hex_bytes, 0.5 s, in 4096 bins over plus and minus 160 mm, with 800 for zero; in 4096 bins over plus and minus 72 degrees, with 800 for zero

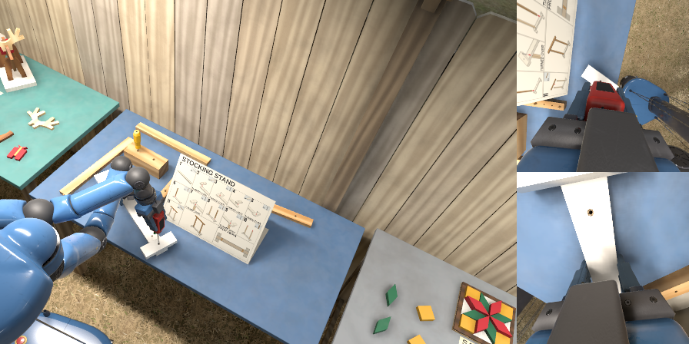R -330 1531 1031, 0 100 0, 79 0 61, 49. L -163 1340 814, 27 95 -13, -45 1 -89, 46. Base. Camera 1544, 12 77 63, 99 -15 0

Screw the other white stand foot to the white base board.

80080080080080080096C7F080681A7F97FE8069D5800800800
